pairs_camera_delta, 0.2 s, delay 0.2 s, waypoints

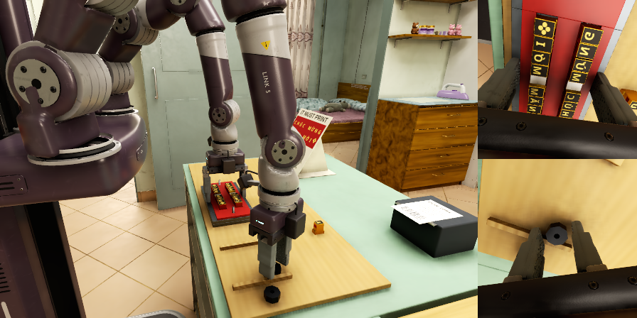R 65 190 495, -1 95 32, 67 -24 71, 36. L -36 97 745, -1 95 33, 96 -8 25, 87. Base. Camera 375, 0 -95 -32

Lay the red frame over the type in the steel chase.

R: position x=-1 y=-1 z=+0 rotation rx=+0.0 ry=-0.4 rz=-0.2 | L: position x=+0 y=+0 z=+0 rotation rx=+0.1 ry=-0.6 rz=+0.2 grip=-10 | base forward=+0 left=+0 turn_left=-0.1
